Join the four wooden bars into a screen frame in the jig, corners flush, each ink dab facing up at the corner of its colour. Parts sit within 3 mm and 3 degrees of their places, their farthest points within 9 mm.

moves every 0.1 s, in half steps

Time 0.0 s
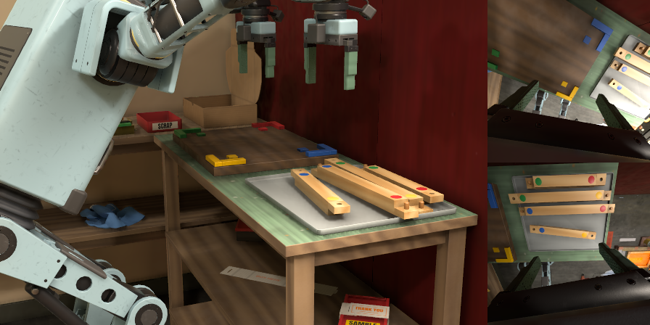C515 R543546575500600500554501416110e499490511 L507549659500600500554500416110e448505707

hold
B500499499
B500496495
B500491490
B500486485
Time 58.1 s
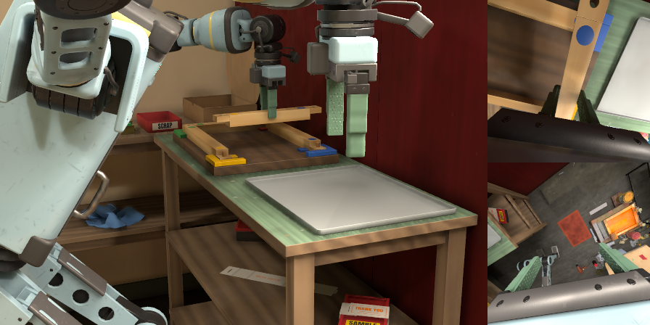C515 R531546444500600501506501400110e462490409 L514575657500600500536500407032e445524689

L497498510500506500500
L500498502
hold
hold
hold
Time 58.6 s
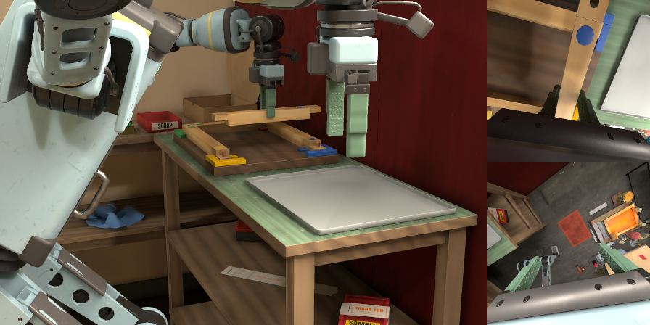C515 R531546444500600501506501400110e462490409 L514575658499600500533500406032e444525689

L501508494
L503520488
L506536477
L507550467498500502500
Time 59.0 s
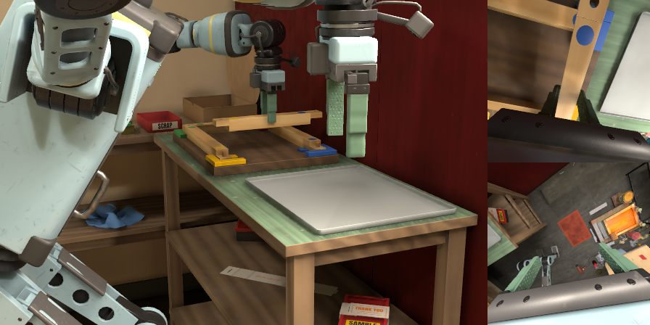C515 R531546444500600501506501400110e462490409 L514580655499600500534501406032e445525689

L507554467
L506552475
L503538486
L501524494e508498499
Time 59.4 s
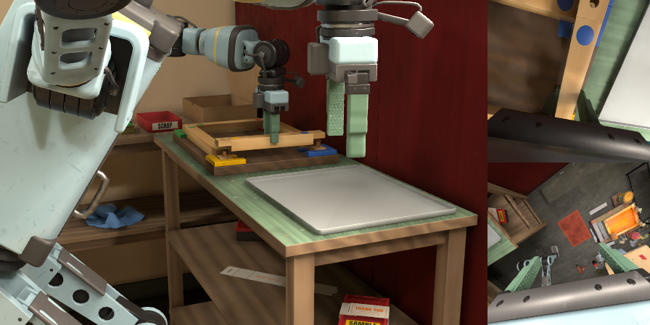C515 R531546444500600501506501400110e462490409 L515591650498600500534500406032e450527688

L500514498e504494500
L500508500498500502500
L502504502
L505502506500498500500
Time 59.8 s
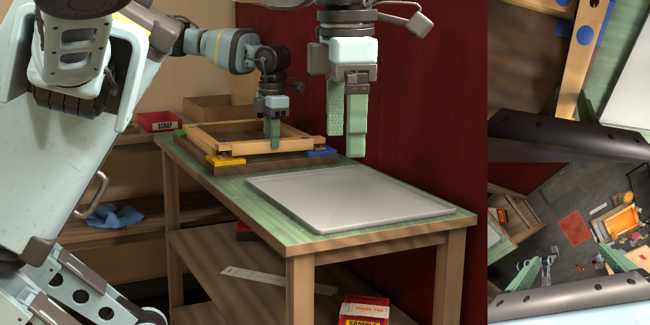C515 R531546444500600501506501400110e462490409 L516593650498600499533500406032e451526688

L505502506500496500500
L502502504
L502502500
L500506500500500498500
L498506500502502498500
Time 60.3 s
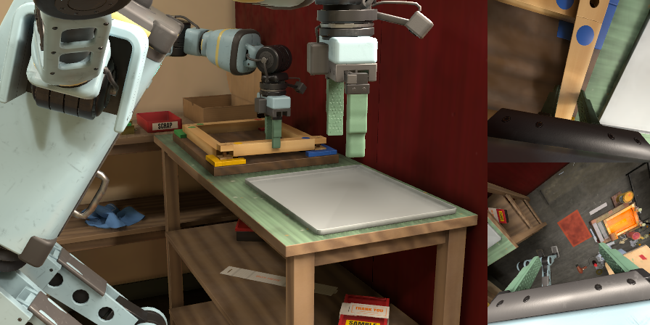C515 R531546444500600501506501400110e462490409 L516594650498600499535500406032e451526688

L496506502502504498500
L494508503
L494508503502506498500
L494510503502504498500
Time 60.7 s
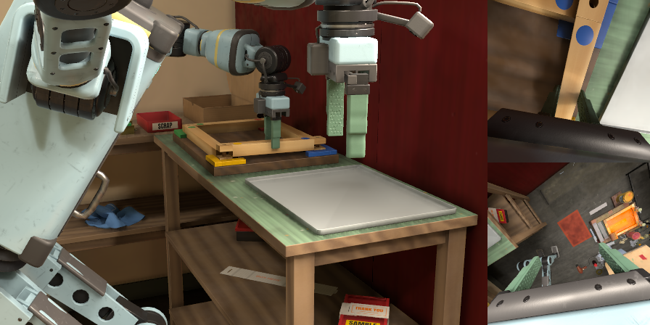C515 R531546444500600501506501400110e462490409 L516594650498600499534500406032e451526688

L496510502502502496500
L498510500
L500510496
L500516496
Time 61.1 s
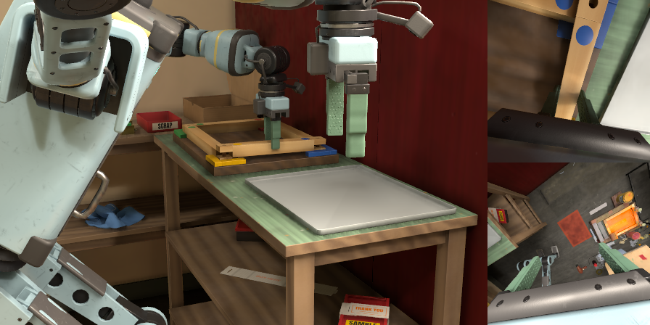C515 R531546444500600501506501400110e462490409 L516594650499600500534500406032e450526688

L500522498
L500526498
L498528500
L498528500
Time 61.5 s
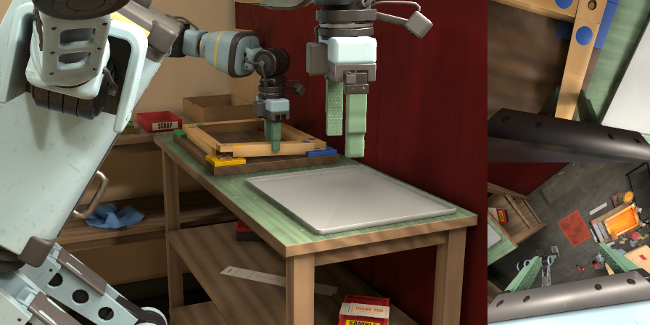C515 R531546444500600501506501400110e462490409 L516595650500600500534500406033e451527688

hold
hold
L498514498
L498506498498502500516
L498502498
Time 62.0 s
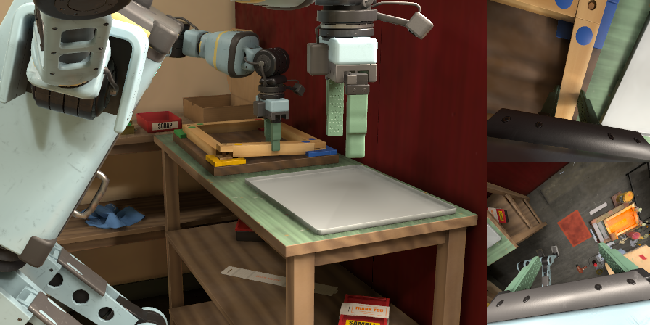C515 R531546444500600501506501400110e462490409 L516595650500600500534500406032e450527688

hold
L500500500500500500500
L500500500
hold
hold
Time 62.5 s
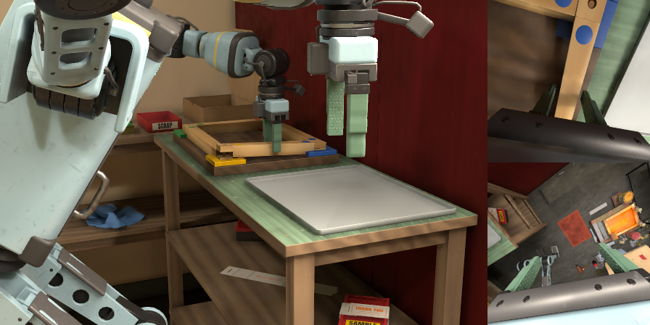C515 R531546444500600501506501400110e462490409 L516596650500600500533500406048e450527688

L500490500
L500476500
L500462500
L498454500
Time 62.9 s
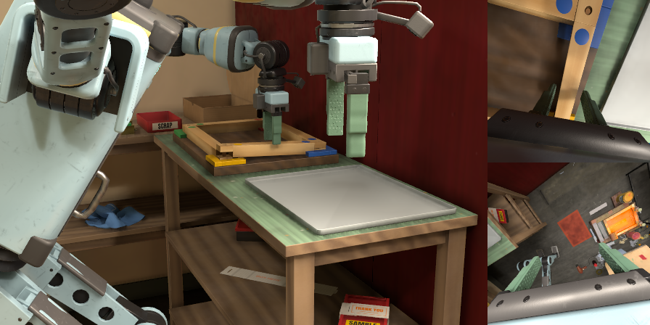C515 R531546444500600501506501400110e462490409 L516589650500600500533500406048e450526688

L498462502
L498476504500500502465
L500496504
L502510502
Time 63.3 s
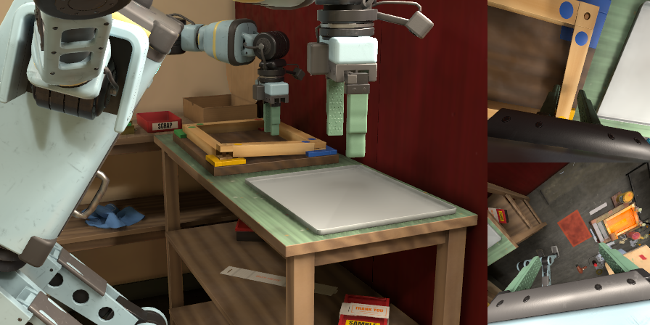C515 R531546444500600501506501400110e462490409 L516586651499600500533500406027e449525688

L502520502
L500522500
L500524500
L502524500
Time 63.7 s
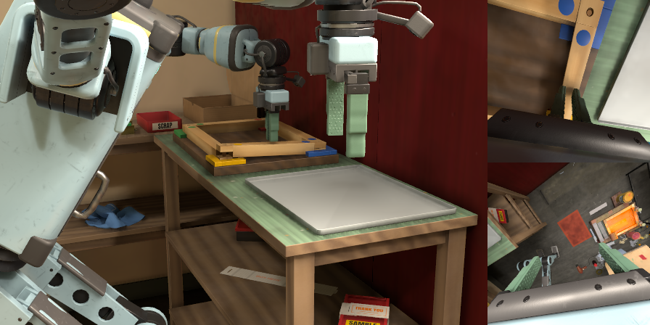C515 R531546444500600501506501400110e462490409 L516591651499600500533500406013e449526688

L502524502
L502524500
L502530502
L502536502
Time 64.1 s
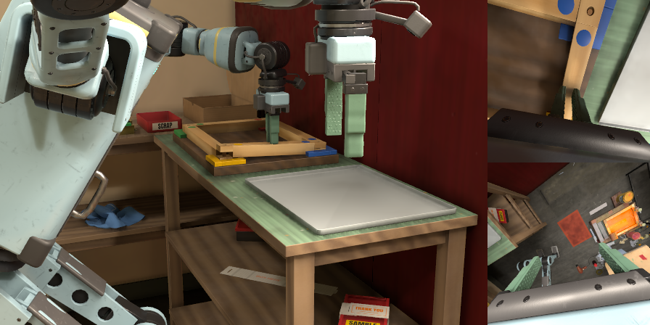C515 R530545444500600501506501400110e462490409 L516591651499600500533500406013e450527688

hold
hold
L502524502
L502510502
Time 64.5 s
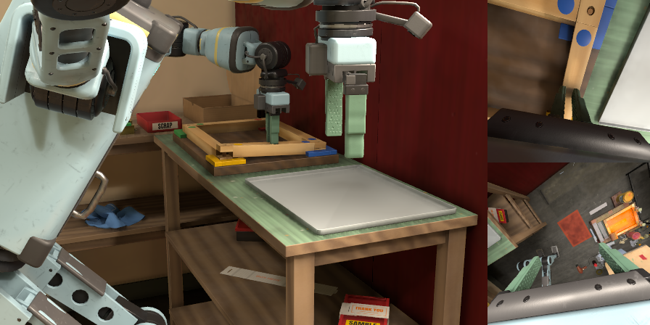C515 R531546444500600501506501400110e462490409 L516591651498600500533501406013e450527688

L500486500
L496464498
L477462492
L454478484
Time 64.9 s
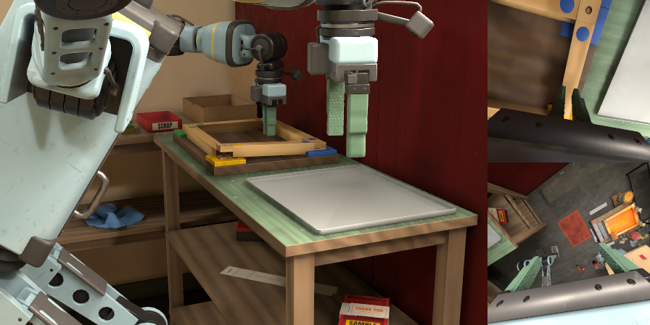C515 R531546444500600501506501400110e462490409 L513586650499600500533500406013e448526688

L432492478
L421500473
L430504476
L446510481500500500500
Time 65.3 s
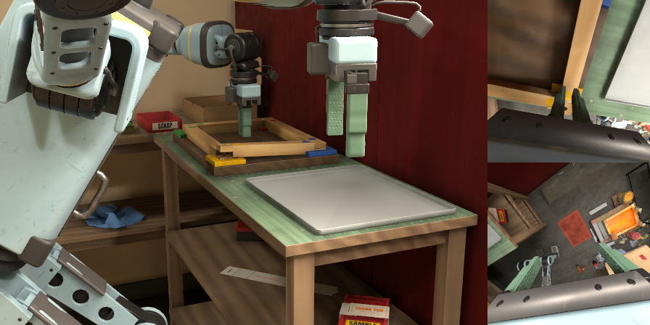C515 R531546444500600501506501400110e462490409 L497586645500600500533500406013e437528690

L471522489
L490532497
L498530500
L500524502
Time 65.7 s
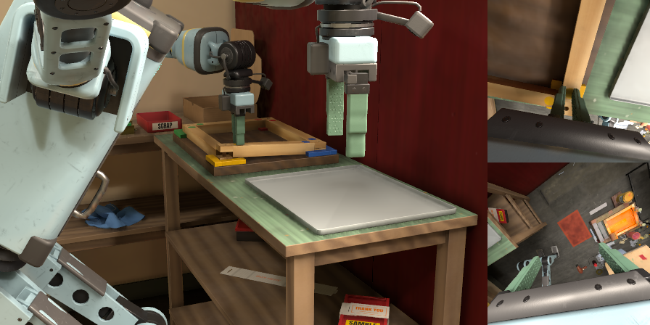C515 R531546444500600501506501400110e462490409 L495590643500600500533500406013e434529690

L502528502
L502536502
L502546502
L502554502
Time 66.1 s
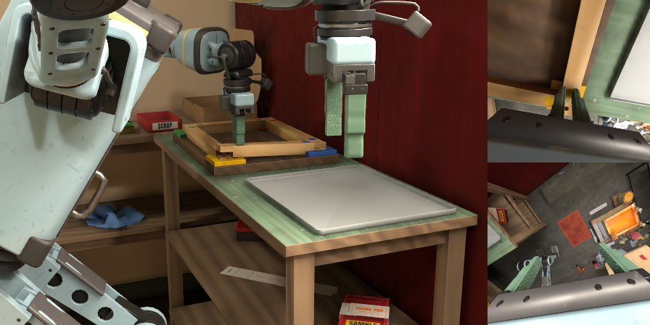C515 R530546444500600501506501400110e462490409 L495590643500600500533500406013e434529690

L504504504
hold
hold
hold
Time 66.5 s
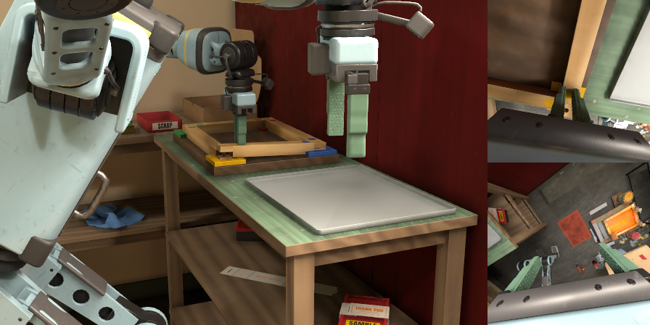C515 R531546444500600501506501400110e462490409 L496590644499600500533500406013e435529690

hold
hold
hold
hold
L496504502
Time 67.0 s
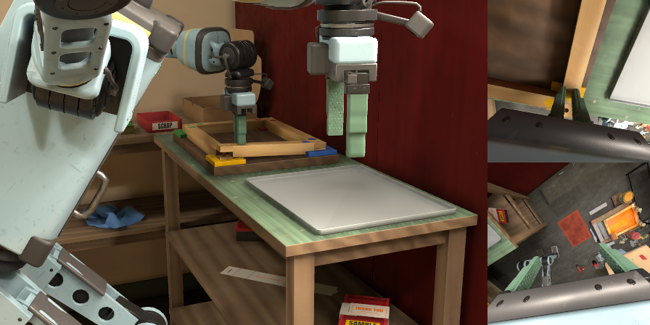C515 R531546444500600501506501400110e462490409 L496590644500600500533500406013e434529690

L494504505
hold
L493506507
hold
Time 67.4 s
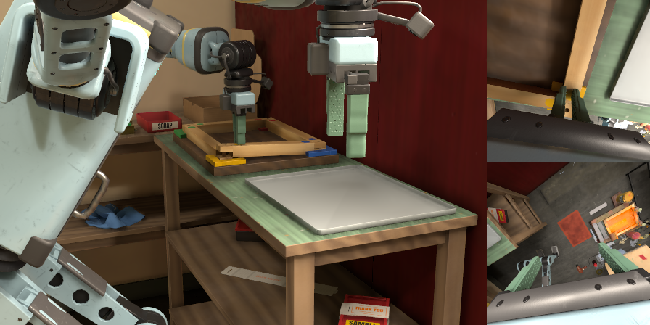C515 R531546444500600501506501400110e462490409 L495590644500600500533500406012e433529690

hold
L496506502
L498508500
L500508498
